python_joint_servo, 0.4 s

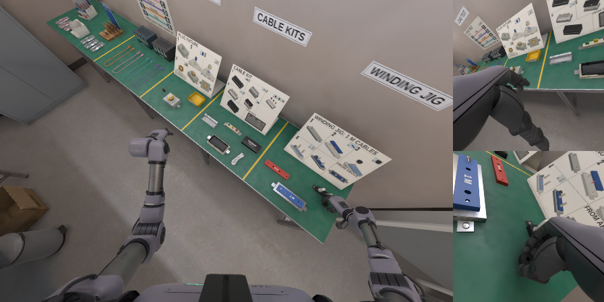R joints -14 43 55 104 -31 -77, 258 -585 18, 0 0 -100, 98 17 0, 22, tips 15 26 124, 22 62 126, 5 64 125, -11 40 65, -27 37 59. L joints 10 8 97 7 -69 1, 537 316 236, 0 0 -100, -100 0 0, 96, tips 15 12 123, 26 -105 124, 5 -106 125, -16 -106 122, -40 -102 103. Torso joints 680. Base. Camera 216 1 968, 36 1 -93, 2 -100 0
right.servo_j([-0.239, 0.747, 0.952, 1.813, -0.549, -1.339])
right.gripper.move(0.022)
right.move_thumb(0.015, 0.026, 0.124)
right.move_index(0.022, 0.062, 0.126)
right.move_middle(0.005, 0.064, 0.125)
right.move_ring(-0.011, 0.040, 0.065)
right.move_little(-0.027, 0.037, 0.059)
left.servo_j([0.168, 0.134, 1.692, 0.126, -1.212, 0.018])
left.gripper.move(0.096)
left.move_thumb(0.015, 0.012, 0.123)
left.move_index(0.026, -0.105, 0.124)
left.move_middle(0.005, -0.106, 0.125)
left.move_ring(-0.016, -0.106, 0.122)
left.move_little(-0.040, -0.102, 0.103)
torso.move(0.680)
base.move(0.000, 0.000, 0.000)

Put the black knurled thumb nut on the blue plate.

right.servo_j([-0.270, 0.763, 1.006, 1.801, -0.549, -1.313])
right.gripper.move(0.006)
right.move_thumb(0.017, 0.044, 0.119)
right.move_index(0.021, 0.053, 0.123)
right.move_middle(0.005, 0.058, 0.123)
right.move_ring(-0.011, 0.040, 0.061)
right.move_little(-0.027, 0.037, 0.055)
